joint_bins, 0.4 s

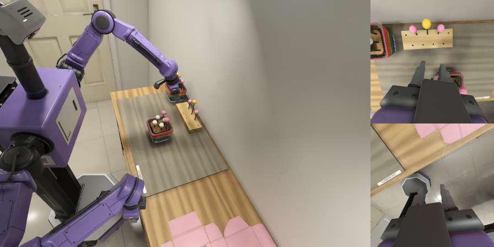R joints 81 84 104 123 -49 -116 77, 409 -344 191, 0 0 -100, 2 -100 0, 40. L joints 147 16 9 96 -20 -44 36, 593 274 220, 30 2 -95, 9 -100 0, 36. Torso joints 758. Base. Camera 485 -606 989, 13 66 -74, 99 -7 12

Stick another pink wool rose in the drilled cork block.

128 128 128 128 129 127 128 109 76 154 154 47 138 88 78 98 127 128 128 128
